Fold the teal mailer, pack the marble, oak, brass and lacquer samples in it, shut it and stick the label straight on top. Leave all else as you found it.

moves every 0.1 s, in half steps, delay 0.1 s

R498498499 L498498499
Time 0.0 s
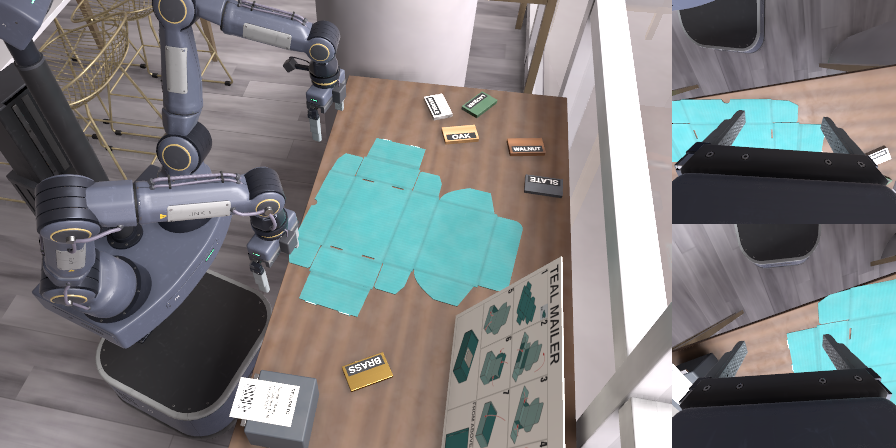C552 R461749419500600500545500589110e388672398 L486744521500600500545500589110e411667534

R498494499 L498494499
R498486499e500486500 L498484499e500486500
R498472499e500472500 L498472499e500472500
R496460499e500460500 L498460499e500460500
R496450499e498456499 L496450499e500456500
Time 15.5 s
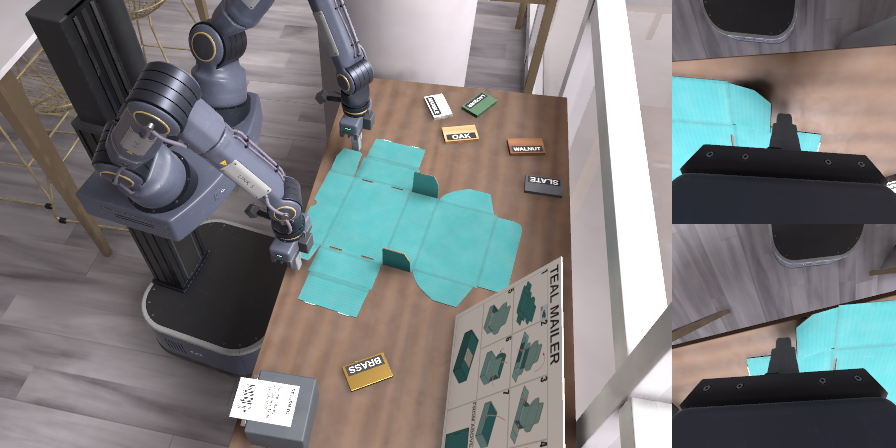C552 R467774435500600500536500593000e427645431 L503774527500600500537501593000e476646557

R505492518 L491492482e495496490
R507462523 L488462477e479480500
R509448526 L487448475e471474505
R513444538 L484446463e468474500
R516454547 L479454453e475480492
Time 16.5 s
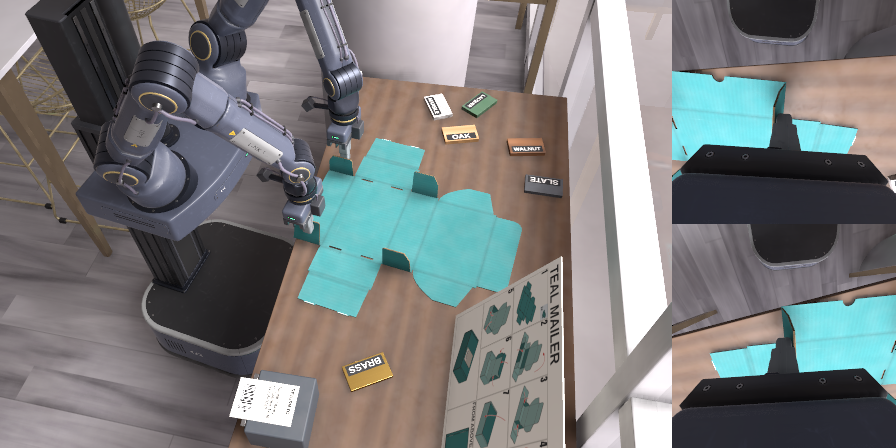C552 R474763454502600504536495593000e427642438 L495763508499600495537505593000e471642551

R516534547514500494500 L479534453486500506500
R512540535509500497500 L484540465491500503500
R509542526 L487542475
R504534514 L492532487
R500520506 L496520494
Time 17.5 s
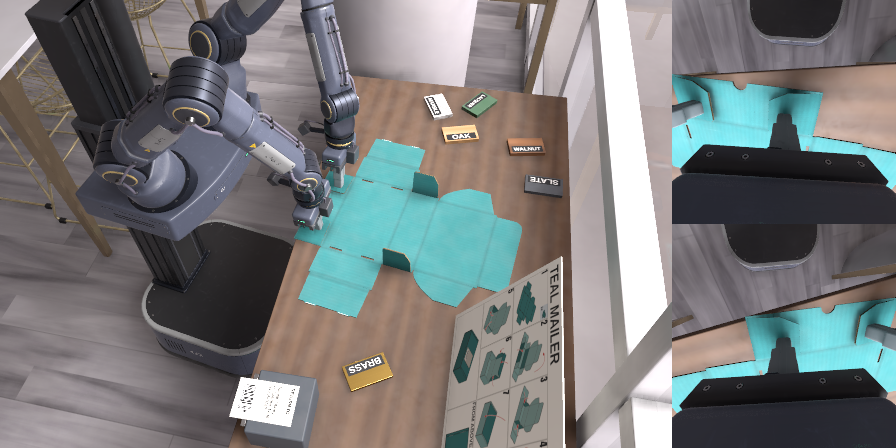C552 R478774465506599514536485592000e438650439 L491774497495599485536515592000e478650544

R465450413484500505500 L535450587517500493500
R467466405483500507500 L540466591517500493500
R486484401487500506500 L558484582512500495500
R504492396491500503500 L574492572509500497500
R514496397495500503500 L582498566
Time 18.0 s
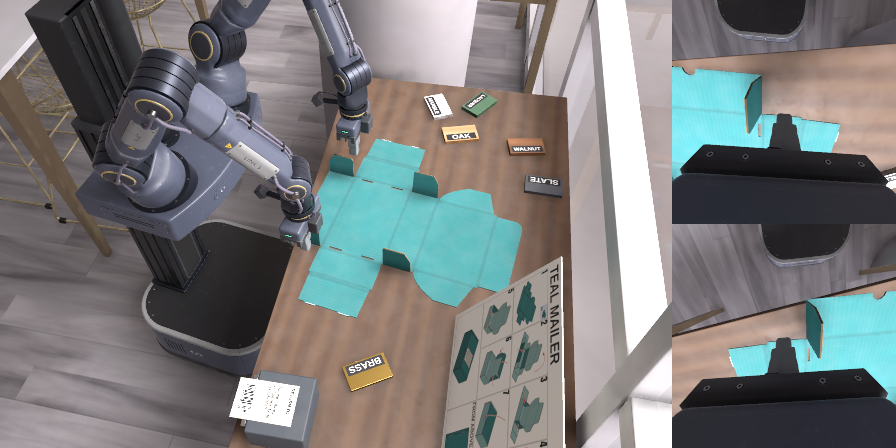C552 R473765441501600501537498593000e427643435 L503765519500600498537502593000e473643554

R518498399e491524449 L584498560
R520498397 L586498559
R522502400 L585502555
R531518411 L583518543
R537536430 L574536526
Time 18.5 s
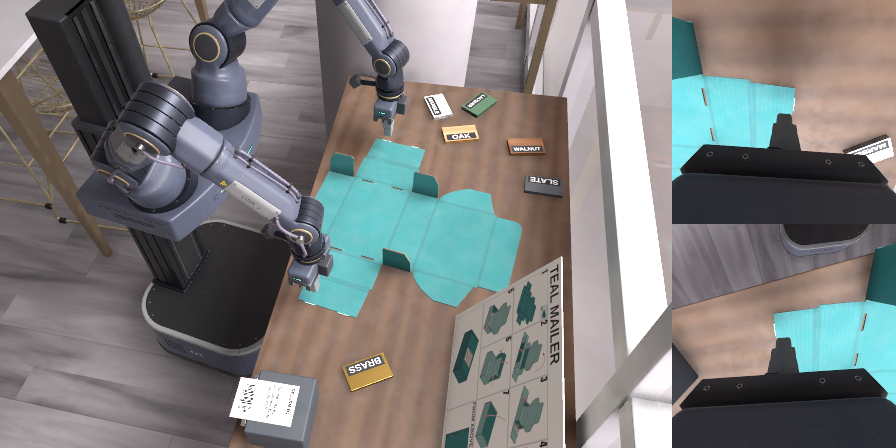C552 R478765416500600500536500593000e425649423 L524766533500600500536500593000e480649563

R525546460 L545546510
R509544486 L516546503
R499532502 L497532501
R499520504 L496518501
R501508509 L496508492
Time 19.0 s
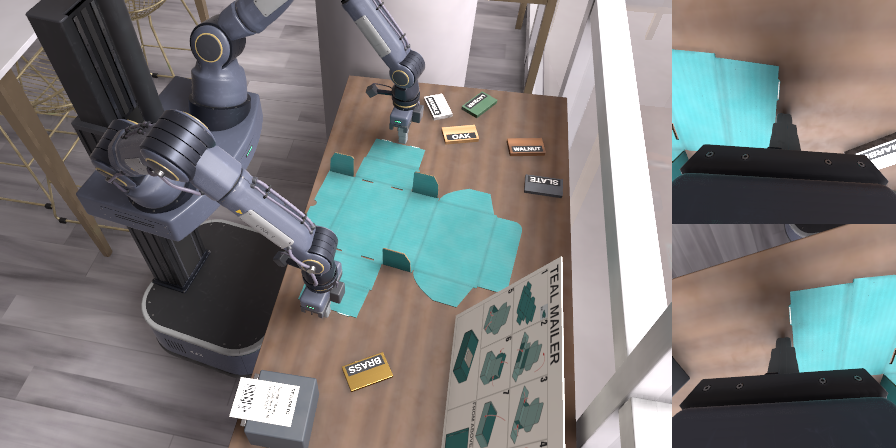C552 R483776407500600500536500593000e431658418 L534776536500600500537500593000e488659562

R502498513 L494500487
R503490511 L492490485
R503476509 L493478489
R505458516 L492460485
R507448525 L488448477
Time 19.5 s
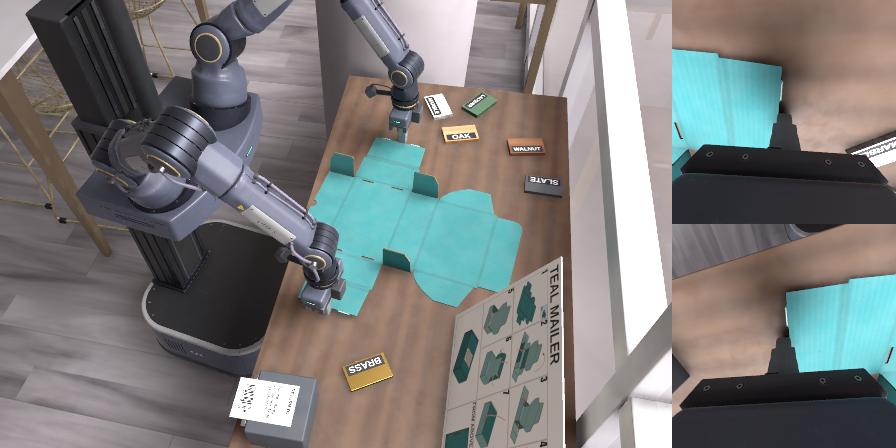C552 R484774408500600499537501593000e432658419 L534774535501600501536499593000e487658561

R512442540503500499500 L483442461
R516444547 L479442453
R509462526 L488462473
R496488492 L500488506
R486528466 L514526536
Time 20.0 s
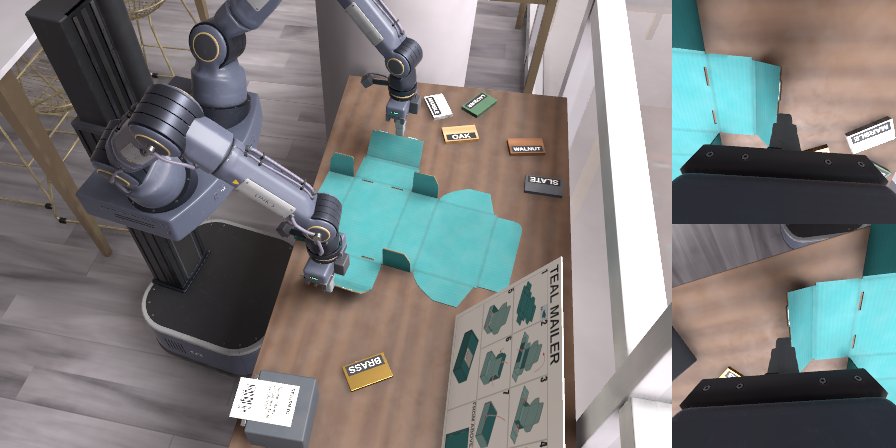C552 R486762413500600499537501593000e428650424 L531762529500600501536499593000e481651560

R480560458 L518560543
R484576470 L511576531
R495566490 L501566511
R501530509 L494528492
R505490518 L490492484
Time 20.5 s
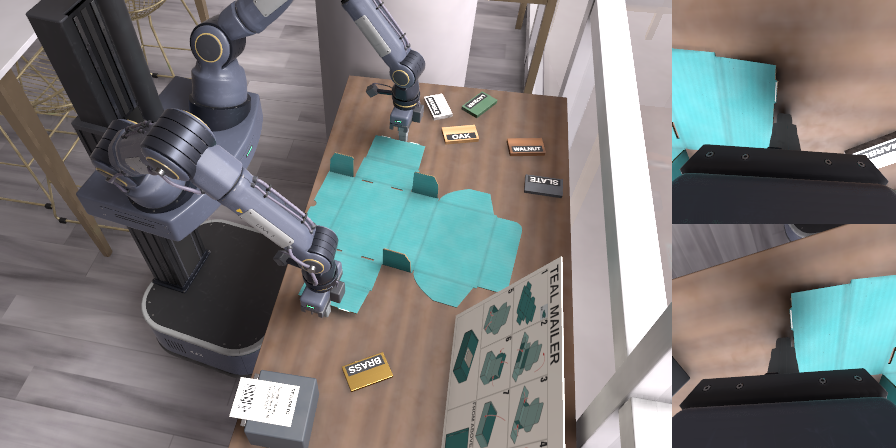C552 R483776407500600500537500593000e431658418 L534777536500600500537500593000e488659562

R507460523 L488462477e485482500
R510448528 L487448475
R514448540 L483446461
R519454552 L479452449
R522466562 L473466439
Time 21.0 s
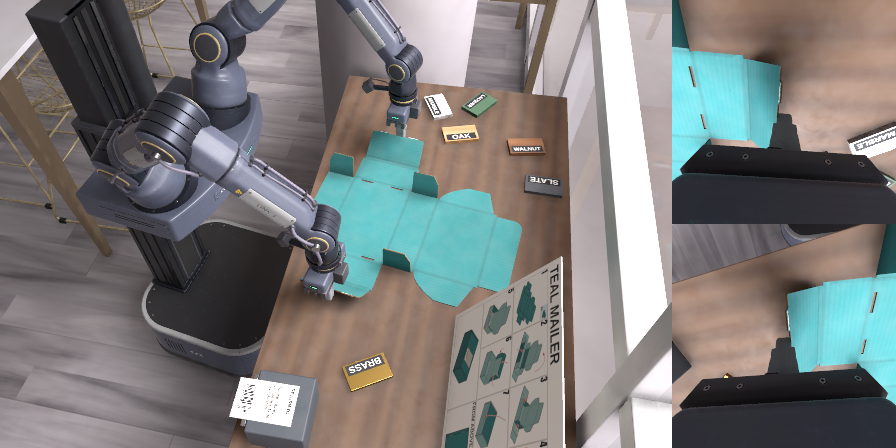C552 R486766414500600499537501593000e430653422 L531766529501600500536500593000e484654561

R525480567 L471480434
R524500564 L472500436
R522516557 L476516444
R516530547 L479530453
R513536538 L483536461
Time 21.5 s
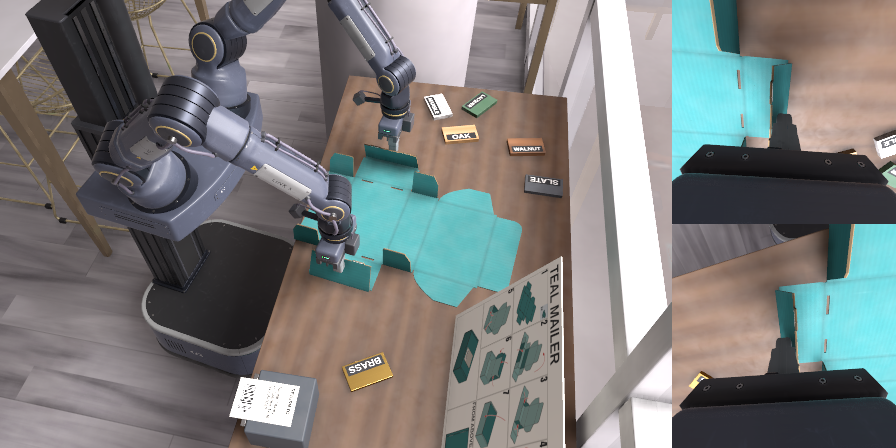C552 R492765429500600500537500593000e434651430 L525765514501600500537500593000e482652553

R510540528 L486540472
R506538521 L489538482
R505530512 L493530489
R500518506 L496518494
R499508504
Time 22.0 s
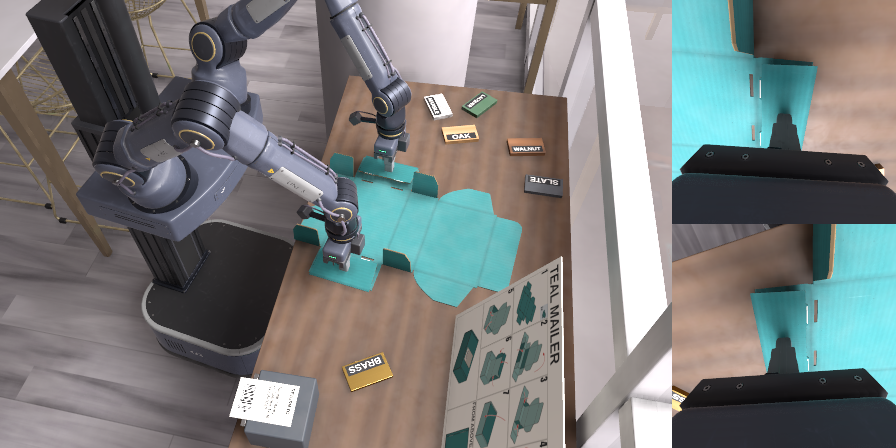C552 R494774434500600500537500593000e441656433 L523774508500600500536500593000e485657546

L498504499
hold
L498500499
hold
R497490497 L501490504
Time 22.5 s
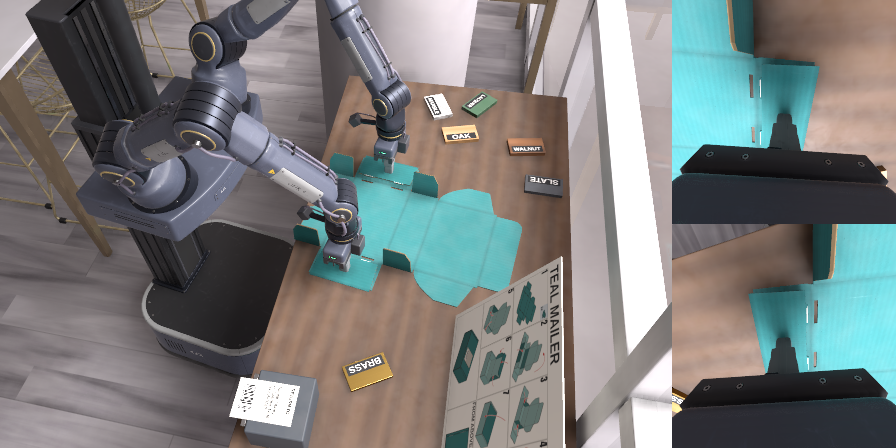C552 R494774434501600500537500593000e441657433 L523775508500600500536500593000e485657545

R491468482 L503468516
R483458463 L510456535
R474468443 L518468554
R475494440 L523496560
R483526455 L517526545
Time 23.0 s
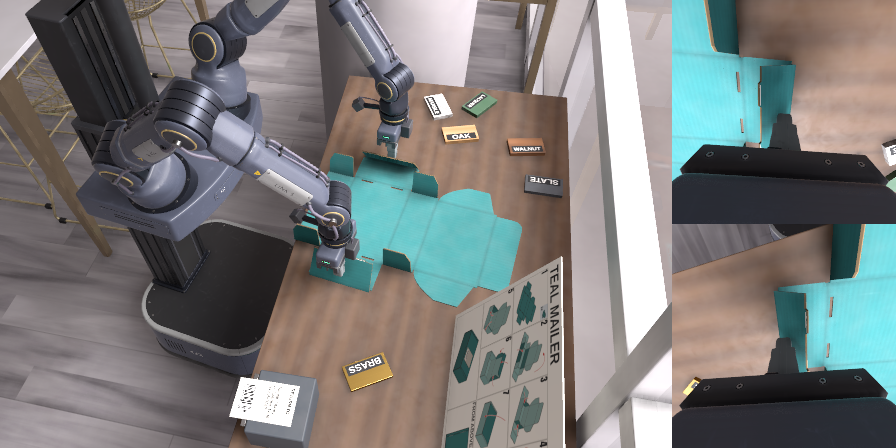C552 R490768426501600500537500593000e436653429 L526768516500600500536500593000e483654551

R490544478 L508542521
R495542496 L501542504
R500526506 L497526495
R503512516 L492512487
R505498516 L491498482
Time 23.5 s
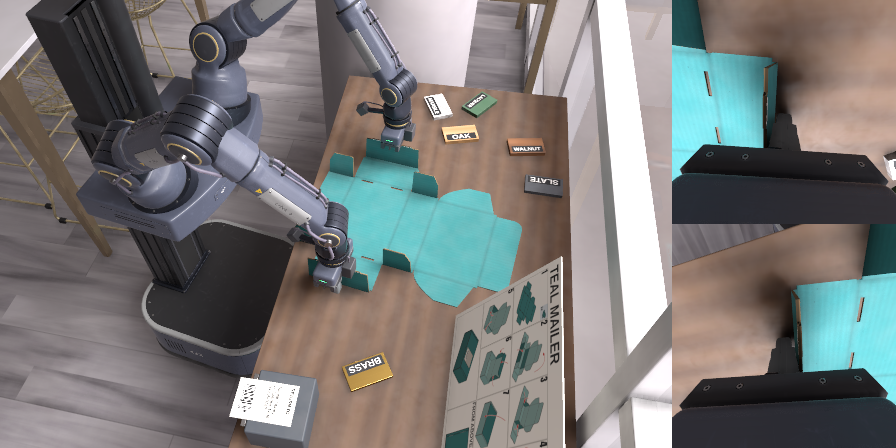C552 R489776422500600500537500593000e438658426 L528777520500600500536500593000e487658552

R504490514 L492492487
R503482509 L496484492
R503476509 L496478492
R503472511 L493472489
R503466516e488486498 L492466485
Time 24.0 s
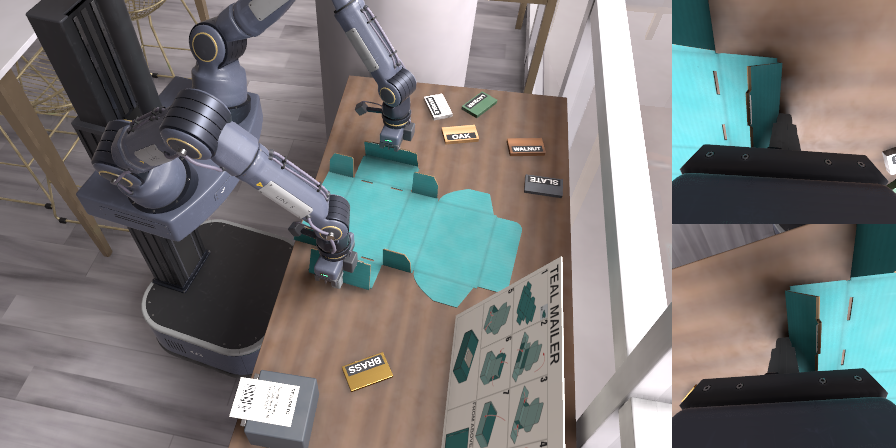C552 R490773424500600499537501593000e438656428 L527774518501600501536499593000e486657551

R507462523 L490460478
R511456531 L486454470
R513456538 L483454463
R517460545 L481460456
R514468536 L484470465
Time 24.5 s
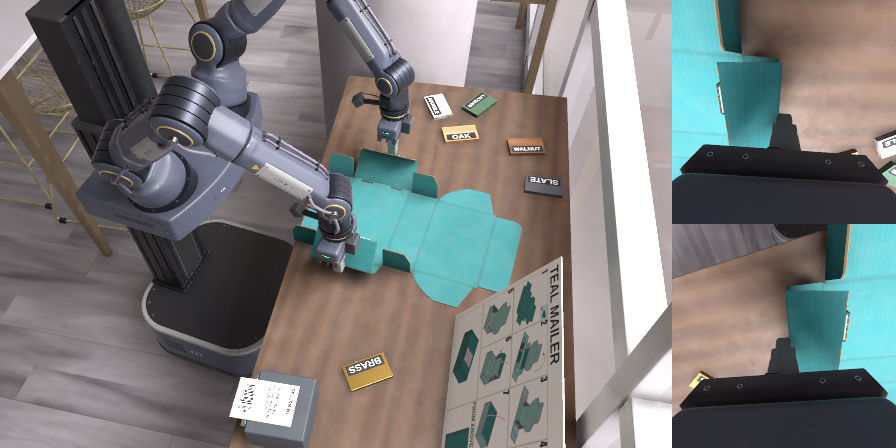C552 R492763429500600499537501593000e434651430 L525763513501600501536499593000e481651551

R502478507 L496480494
R490478478 L505478523
R484458470 L510458533
R489442482501488498500 L507444525
R501436509500464500500 L499448508
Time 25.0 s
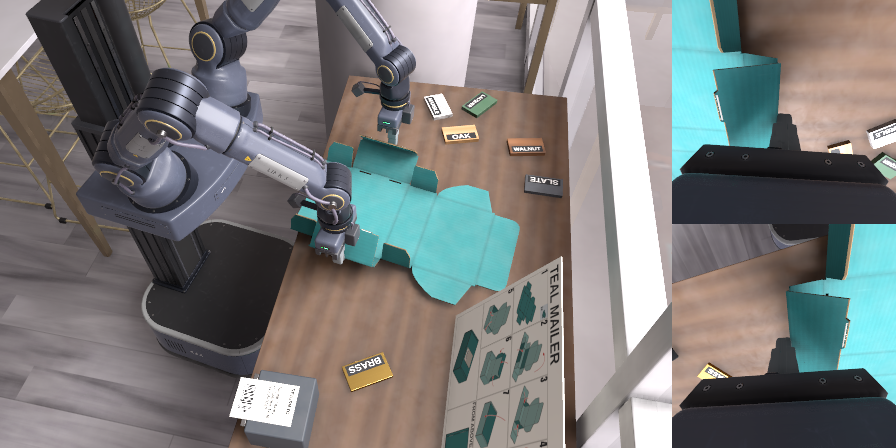C552 R491756428500600500537500593000e430648430 L525757514500600500536500593000e478648553

R514446536500442500510 L492458493500508500500
R523468560500432500500 L481468486500530500500
R526490569500432500531 L471476485500548500517
R529500574499432502500 L462488488500556500500
R529500574500434500538 L457496488500558500534
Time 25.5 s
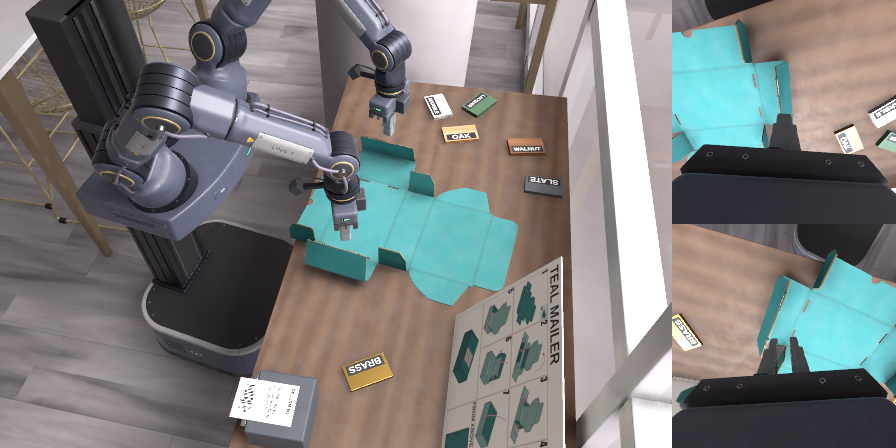C552 R496746439501600500484500599023e428646431 L522746513500600500557500582000e474644557

R528500576500432500500 L455500490500558500500
R527504574500432500532 L455500490500558500540
R527510574500434500500 L456500488500558500533
R525516571500434500522 L456500488500558500535
R526522569501434498500 L457502490500556500500e498500512
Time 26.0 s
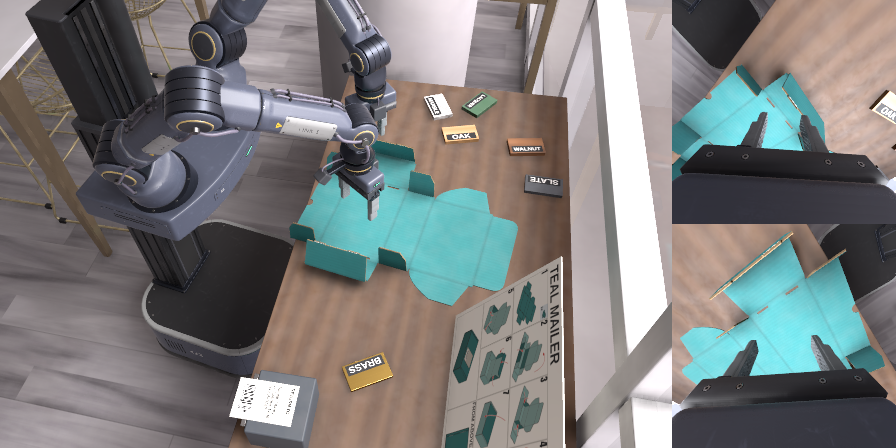C552 R504748459500600500430500571083e437651436 L510746510500600500591500541053e471641560

R525530565501440498500 L458504493500556500523e500502513
R523538560500456500500 L460510493500556500500e504504508
R516548549500472500500 L463514497500556500500e505504504
R508564528 L466520500500556500500e510506503
R503574509 L471522499501552498500e511508504
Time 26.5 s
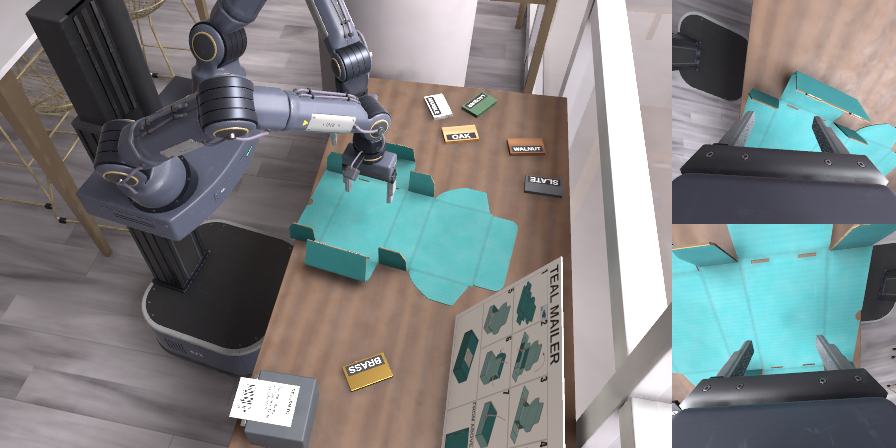C552 R510758474500600500407500536090e448660442 L501749508500600500600500491084e471641562

R500580500501500498500 L473522500501542498500
R498570499 L475520500500528500500
R496552499 L476518503
R498534499 L480514502
R498522499
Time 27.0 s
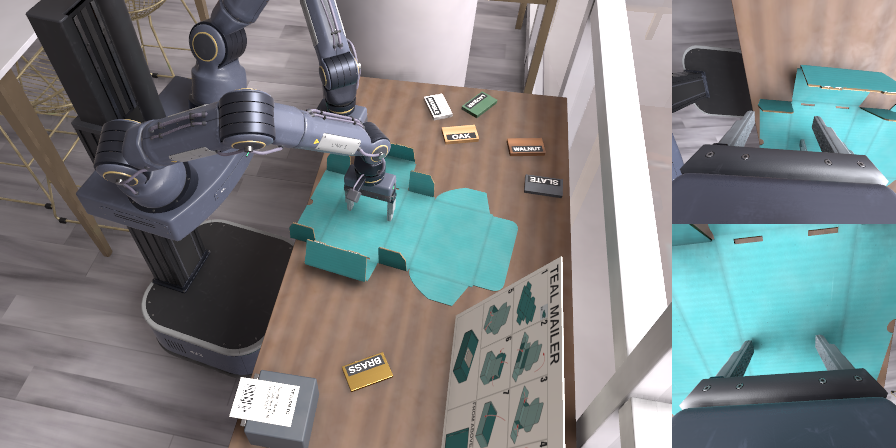C552 R510775474500600500407500536090e455669443 L494755508501600499593499464084e473643563

R498518499
L500500500
hold
hold
hold
hold
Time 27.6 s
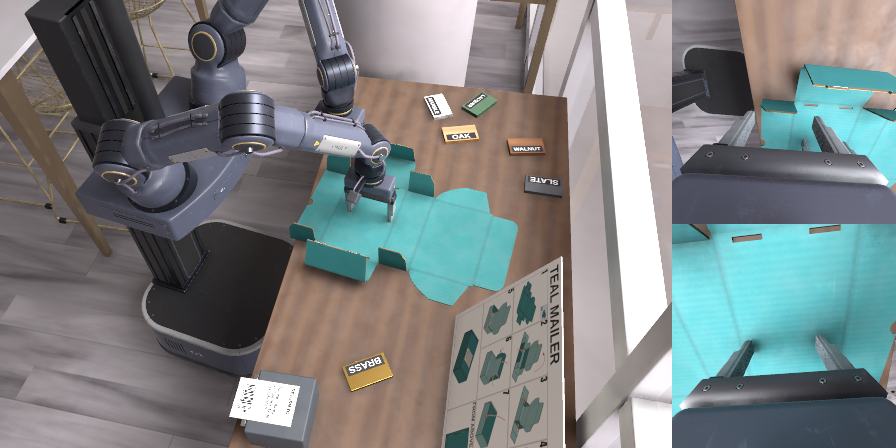C552 R510776474500600500407500536090e455670444 L493755508501600499593499464084e473643562

hold
L501498498
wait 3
L488522505
L480544508502502501500
L486556506
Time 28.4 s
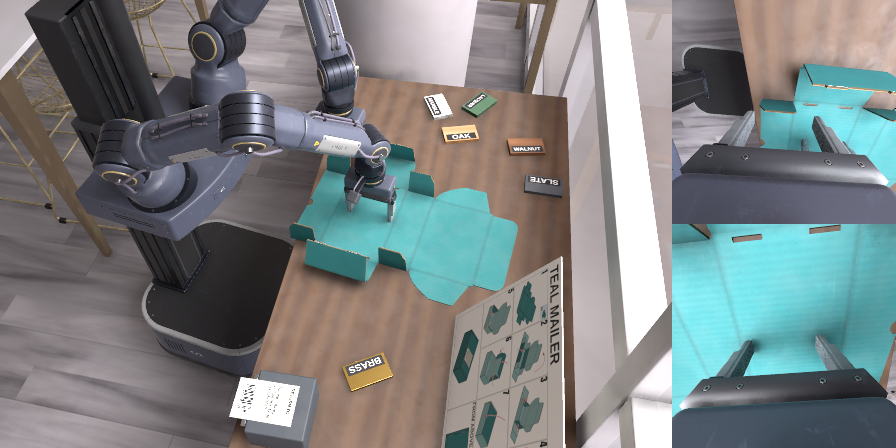C552 R510776474500600500407500536090e455670444 L493757508500600500593499464084e474644561

L497556501
L503544499
L503532499
L508514496
L514500494
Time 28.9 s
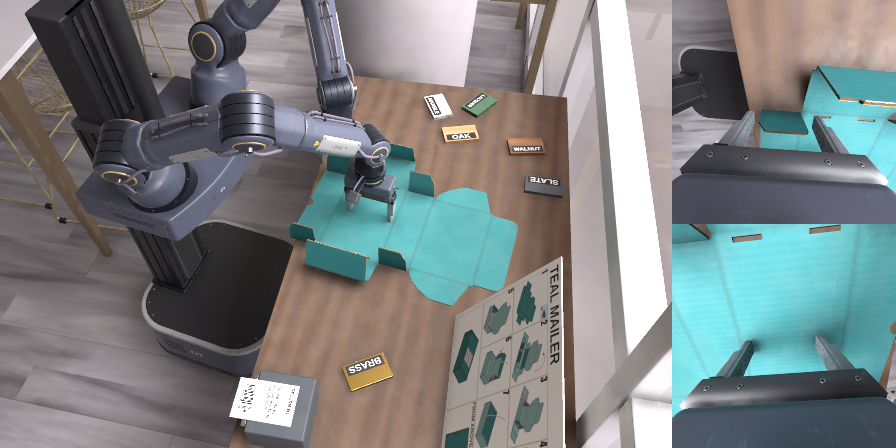C552 R510776474500600500407500536090e455670444 L492769509500600500593500463084e480649555

L517482493
L518470491
L523464488
L527468488
L532472485
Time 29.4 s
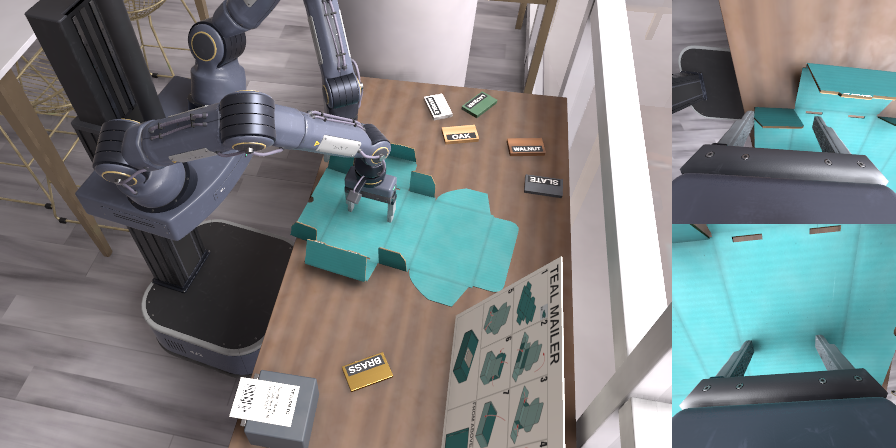C552 R510776474500600500407500536089e455670444 L495766508499600501593501463085e479649557

L535476484
L539480483
L542484482
L542492482
L542496482
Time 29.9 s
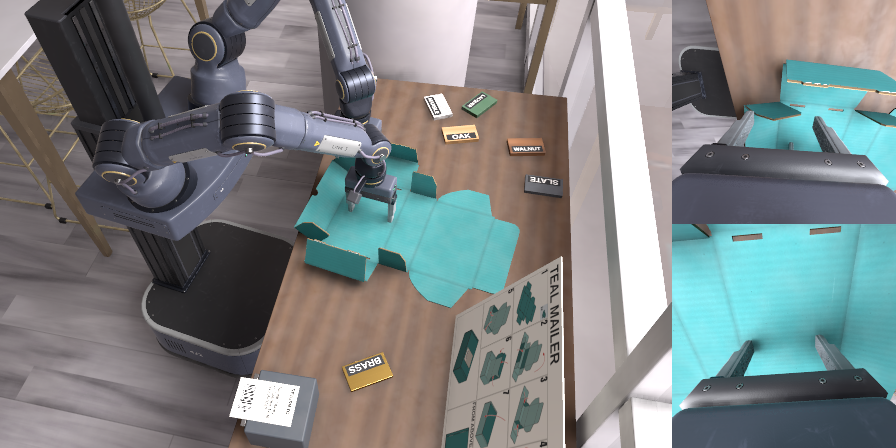C552 R510776474500600500407500536089e455670444 L502760505499600501593502463085e480650557

L543502482
L541510484
L537514484
L531518489
L524520491
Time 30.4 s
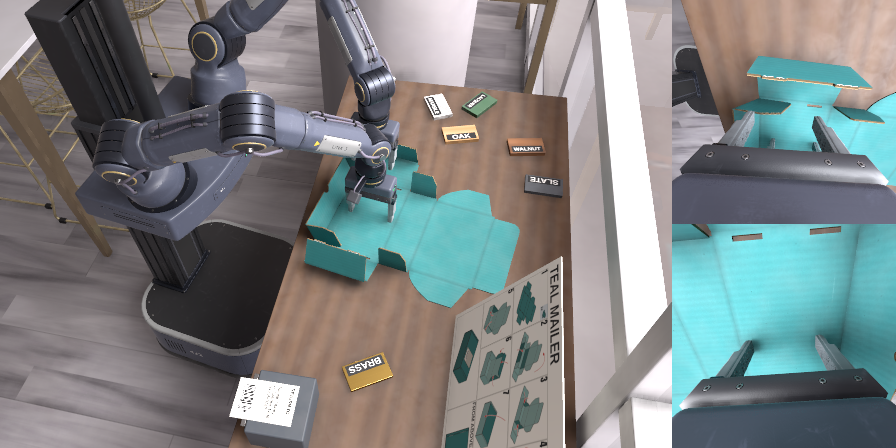C552 R510776474500600500407500536089e455670444 L512758500498600501593502463084e484654555

R494512500498500499486 L516520495
R494478500
R492434499500500500471
R483396507
R468396515
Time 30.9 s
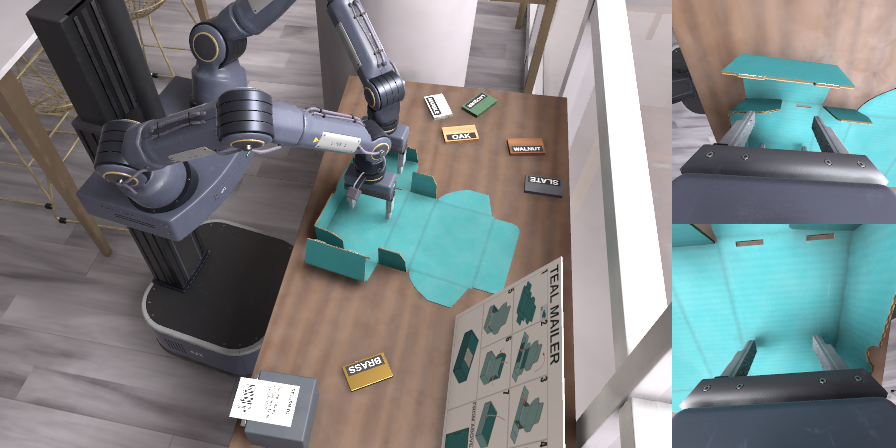C552 R510773474500600500407500537081e453667443 L517760498499600501593502463083e486656553

R442424523499500502500e456446492 L495512503
R421460529500500506500
R419492531
R430514528501500503500
R464550514
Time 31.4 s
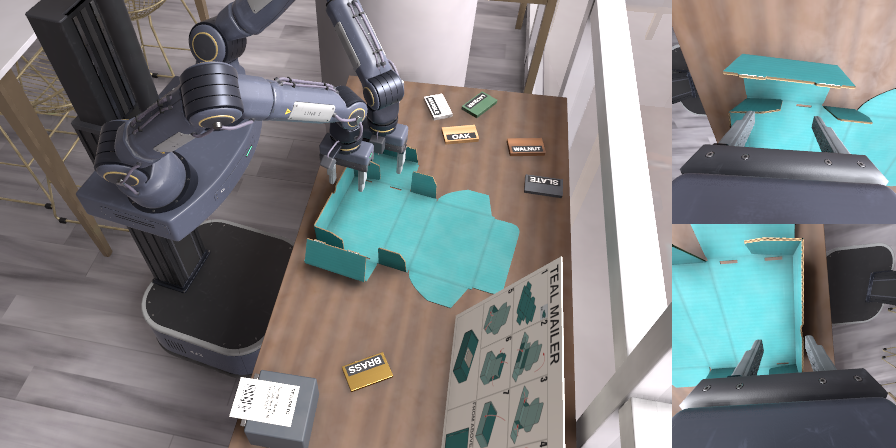C552 R497754479498600500407498536060e442653442 L517759498499600501593501463083e485656553

R497580501
R517586493
R527572488
R527548488
R520530492
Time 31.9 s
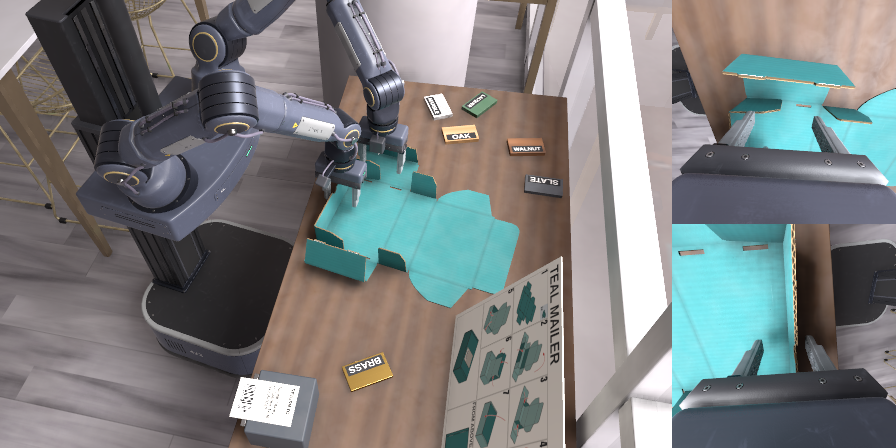C552 R493772481497600501407497537060e449661444 L517759498499600501593501463083e485656553

R510522495
R503520499
R501520498
R501522498
hold
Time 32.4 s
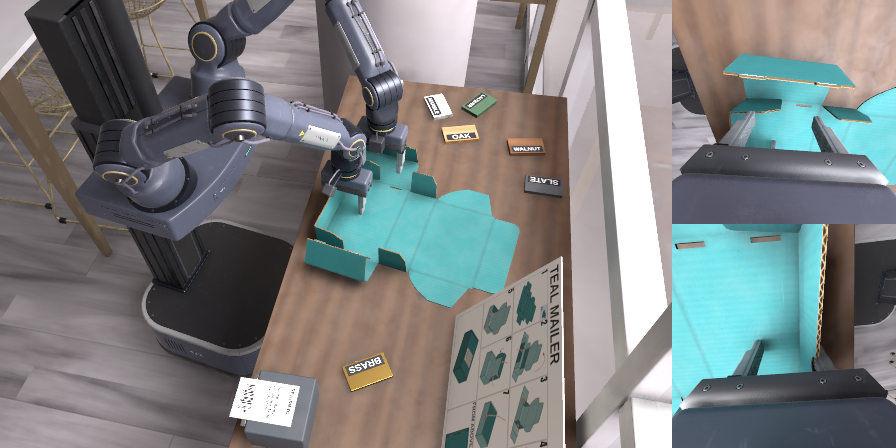C552 R496776480499600500407499537060e452664444 L517759498500600501593500463082e485656553

hold
L497492501
L507472498
L540468488
L573478475
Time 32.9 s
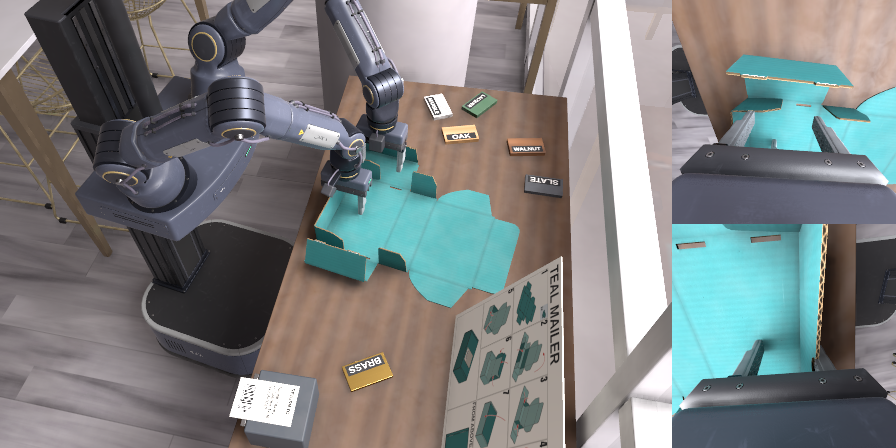C552 R496776480500600500407500537059e452664445 L518757498500600501593501463084e485655554

L598494464
L602506457
L583538464
L554568477
L521576492
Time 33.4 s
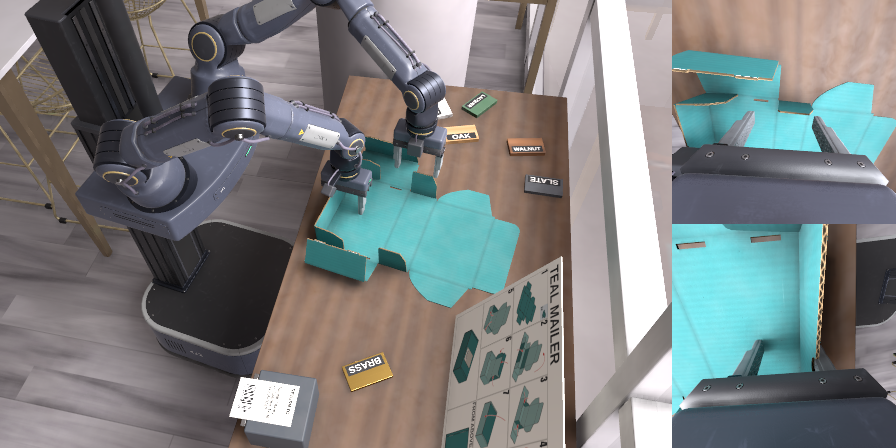C552 R496776480500600500407500537059e452663445 L540757490500600500593501463084e493669544

L499562502
L486534506
L480510508
L483484507
L479472508
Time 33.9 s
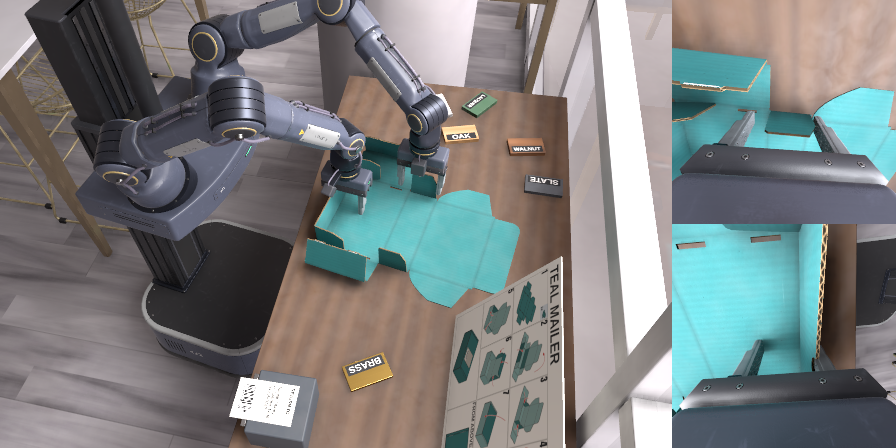C552 R496776480500600500407500537059e452664445 L541770489500600500593500463084e495675542

L474468510
L469468511
L465472512
L462476513
L460482514
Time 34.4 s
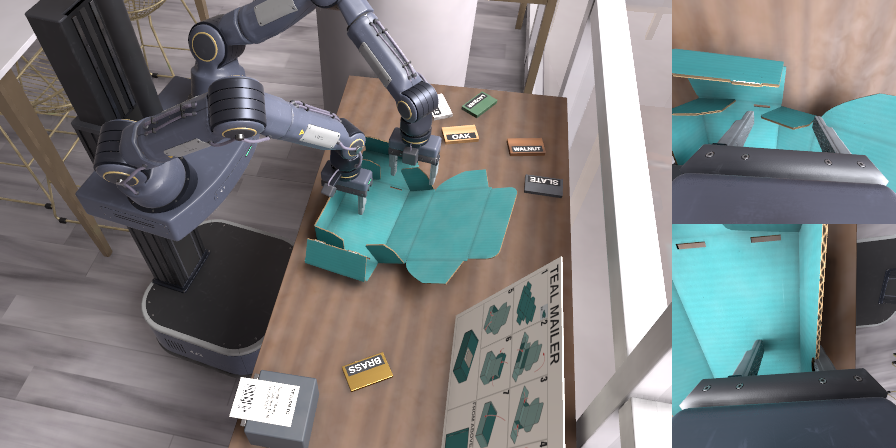C552 R496776480500600500407500537059e452663445 L536763491501600500593499463085e492667546

L457486516
L455494517
L455498517e491484520
L457504518e494488519
L459508516
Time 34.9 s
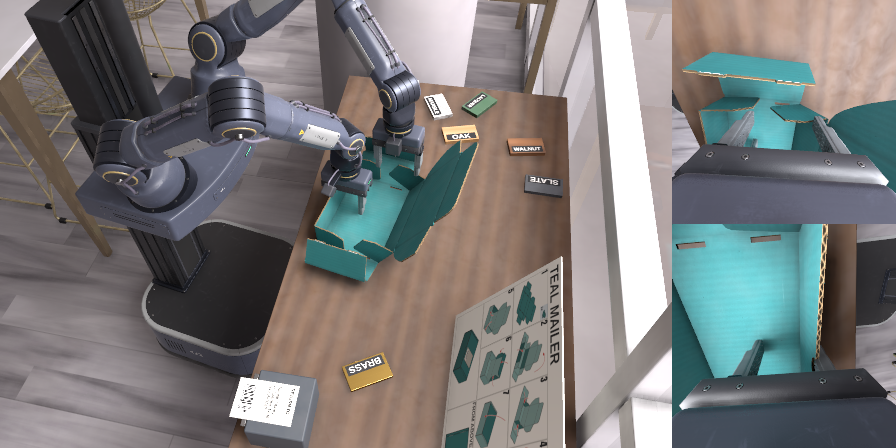C552 R496776480500600500407500537059e452664445 L527758495502600500593498463085e488659551

L463508516
L467508512
L474510509
R498516499 L482512503501500503485
R501498498 L487516502
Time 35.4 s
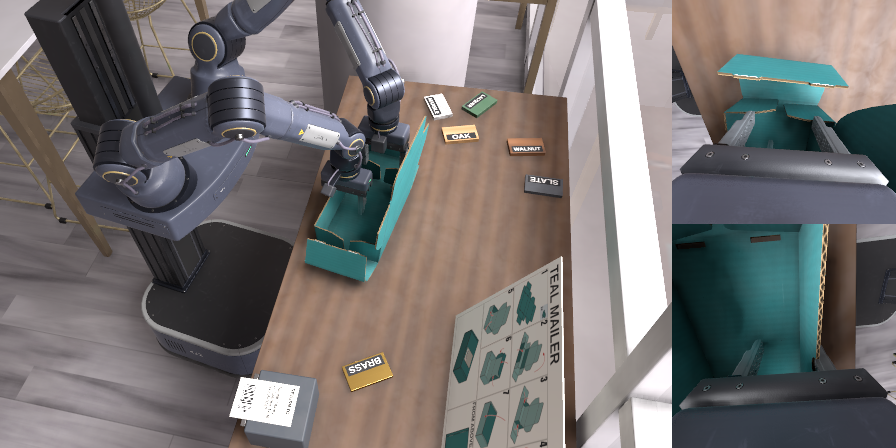C552 R496776480500600500407500537060e452664445 L519759498502600500593498463083e485656554

R499472497 L487520502
R498434499 L489526503
R494404498503502503500 L488530505
R491396495507510504500 L492526506
R488402484513524504505
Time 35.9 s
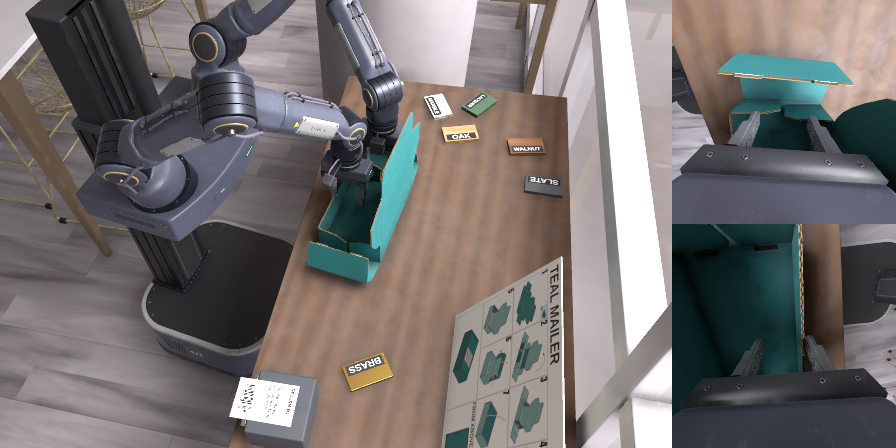C552 R497767479499600500407499537060e447658443 L518760497501600500593499463068e486656553

R484418459523542505500
R479438434531558508514
R474454416535566509500
R472462409537568510510
R473474407537568508500
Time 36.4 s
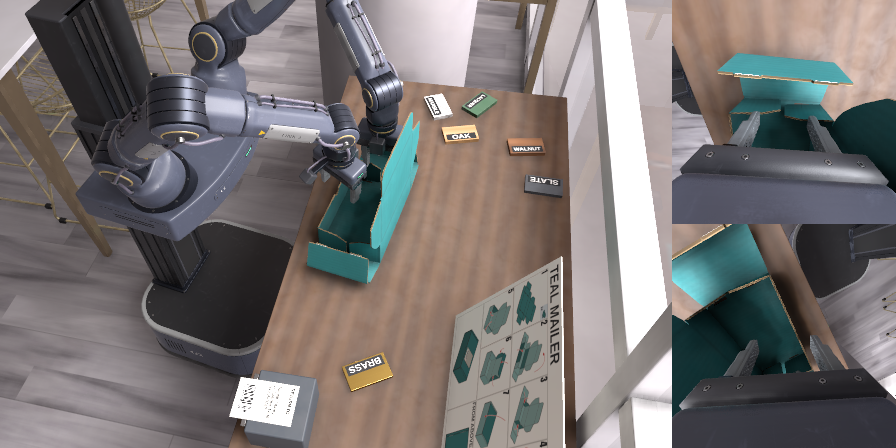C552 R492745467498597523429483568074e430649428 L518760497501600500593499463068e486656553

R474482405537566508509
R474488404537566508500
R478498405537566510503
R491524417537568510500
R505550432536566507500
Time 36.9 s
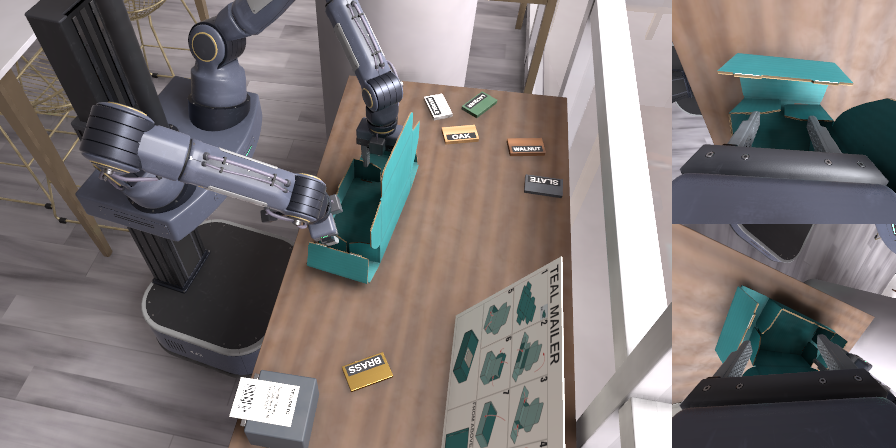C552 R486741442515585551480452585094e411649412 L518760497501600500593499463068e486656553

R520568458534562507500
R526570479529554507500
R519552493520538504500
R509528499510520501500
R504508501502508501500
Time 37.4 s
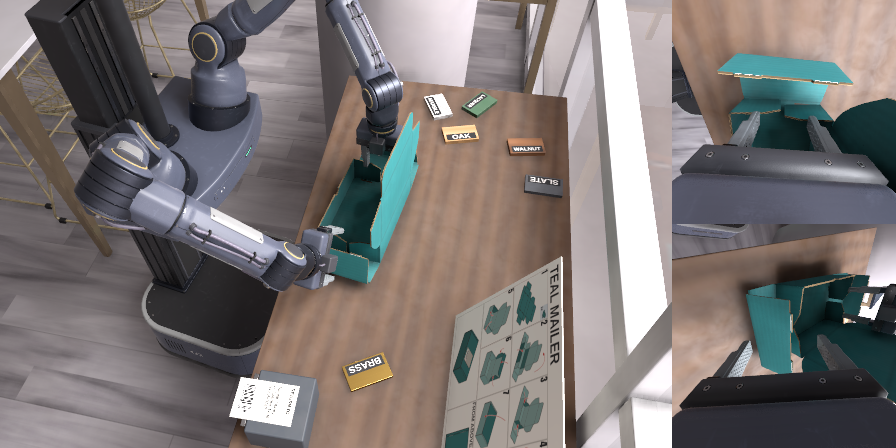C552 R490756431538571560524430567094e409662400 L518760497501600500593499463068e486656553

hold
hold
R499498502500500500500
R501502503
R514520509500498500500
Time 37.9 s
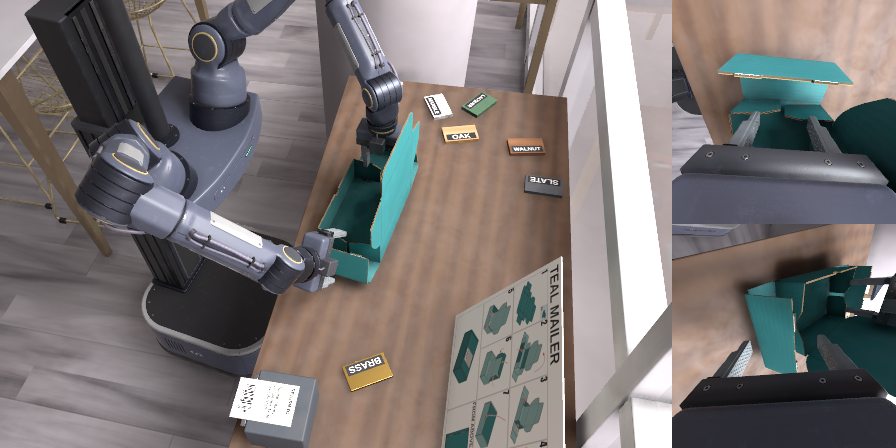C552 R490757431540570559527429565094e409663400 L518760497501600500593499463068e486656553

R524538516500494500500
R525538521
R518526523
R515500526499504497500
R514476528497506495500
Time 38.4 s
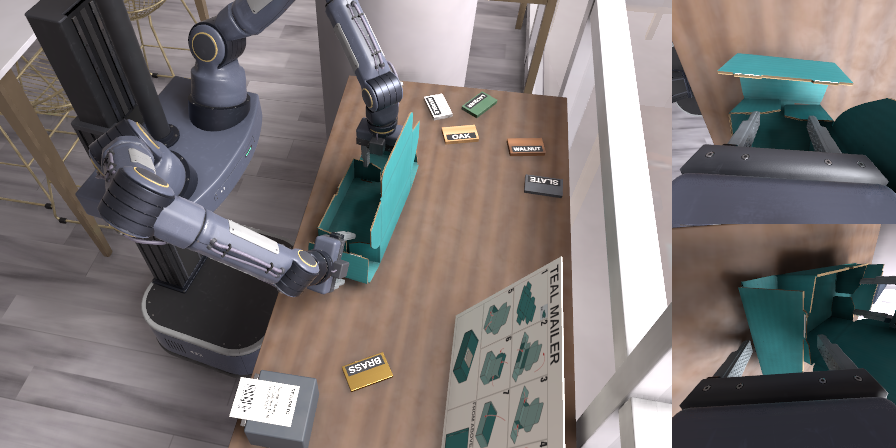C552 R495764434538570560525429566094e416669399 L518760497501600500593499463068e486656553

R515462526498506493500
R514458528498506493500
R516464528497506495500
R517468531498506493497
R517474531500506494500
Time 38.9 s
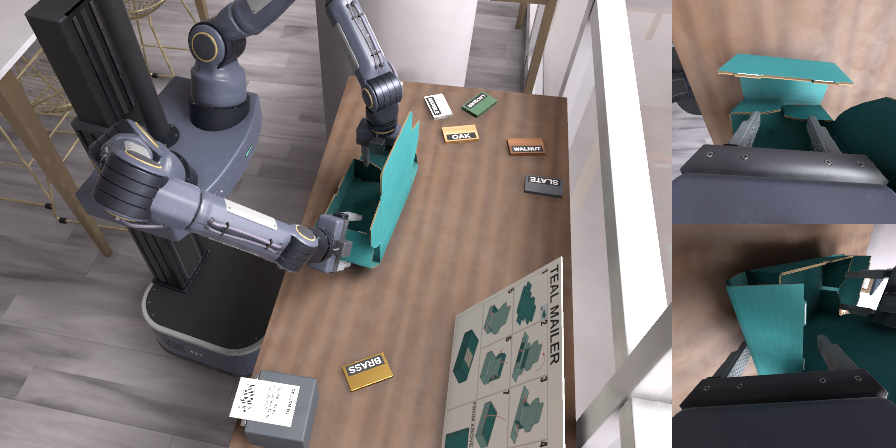C552 R500756442546569556526429566095e415663402 L518760497501600500593499463068e486656553

R517480531502506492500
R517488526505508491493
R513496519506508489478
R506504506501506492500
R503510497496506494487
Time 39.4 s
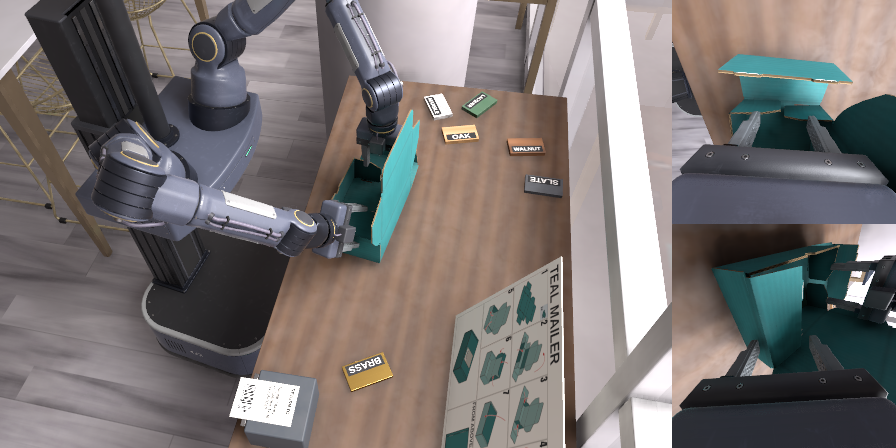C552 R503753447554564554525426563070e414663402 L518760497501600500593499463068e485656553

R502516494488506498500
R504518499479506500496
R506520502470506503500
R505520504464506507497
R506520502462506507500
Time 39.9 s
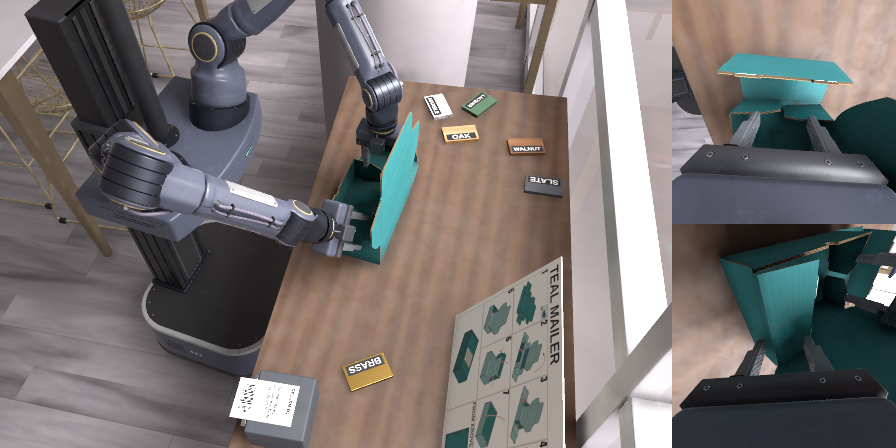C552 R504757446556573539529438573052e417660405 L518760497501600500593499463068e486656553

R506520502460506506496
R504520501462504507500
R506520502462504507494
R505522497462504507500
R506524500463502505490
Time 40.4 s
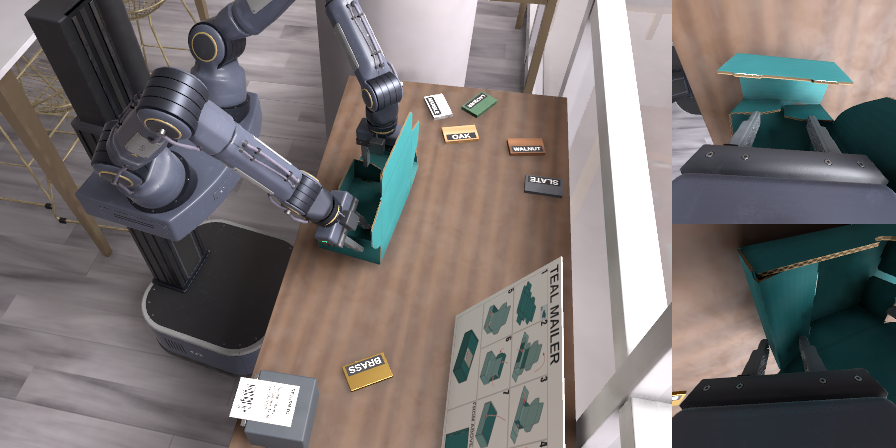C552 R505762446553584513534465587043e431648431 L518760497501600500593499463068e486656553

R504524493465502504500
R504526495467502504490
R503524490470502501488
R504522493475500498492
R502526488
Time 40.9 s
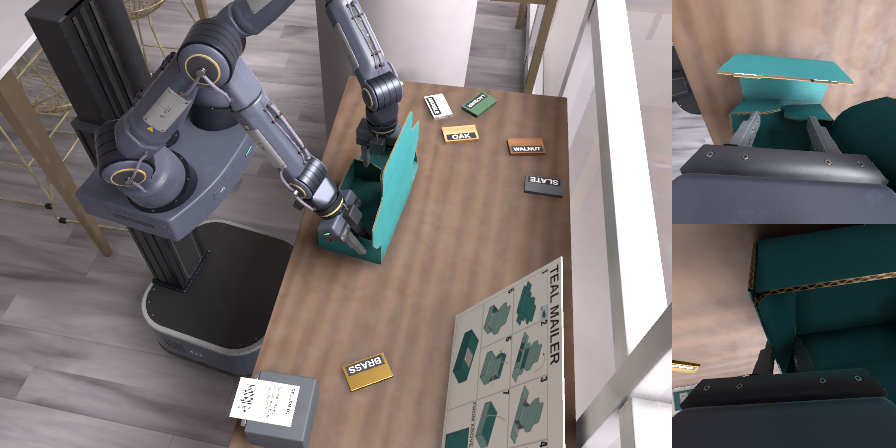C552 R506767444551584483537496593022e441647461 L518760497501600500593499464068e486656553

R498532487496500501494
R498536487 L492524506501500503500
R497534491499500502482
R496520492
hold
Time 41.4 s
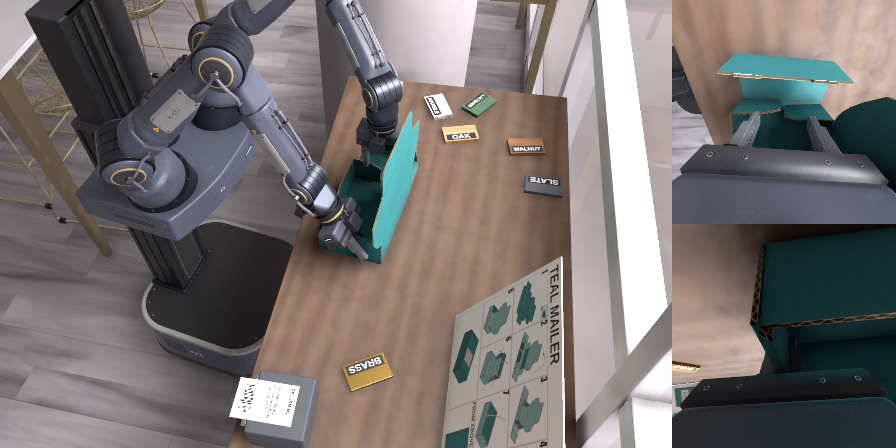C552 R506772442551584480536500593010e446651463 L518760497501600500593499463068e486656553

hold
hold
hold
hold
R497524497502502501507
